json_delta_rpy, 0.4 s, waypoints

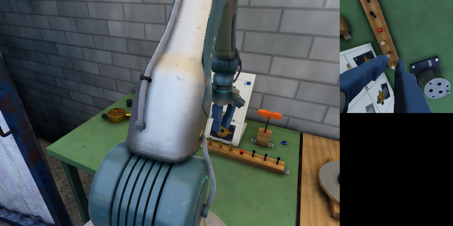R 548 28 128, -1 0 -100, -78 63 0, 20. Base. Camera -131 -104 601, 77 37 -52, 43 -90 -2

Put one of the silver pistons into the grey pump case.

{"arm": {"position": {"x": 14.9, "y": 35.2, "z": -44.1}, "rotation": {"roll": 0.3, "pitch": -0.2, "yaw": 6.4}}, "base": {"forward": 0.2, "left": -0.2, "turn_left": 0.0}}
